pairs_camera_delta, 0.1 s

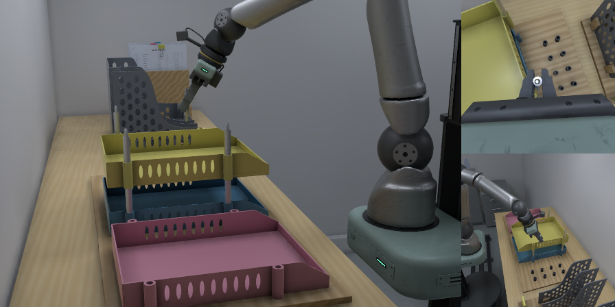R -113 -117 1447, -50 84 22, 1 -25 97, 12. Camera 468, -1 -97 -25

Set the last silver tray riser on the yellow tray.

position x=+27 y=+0 z=-15 rotation rx=-0.1 ry=+0.1 rz=-0.3 grip=-12
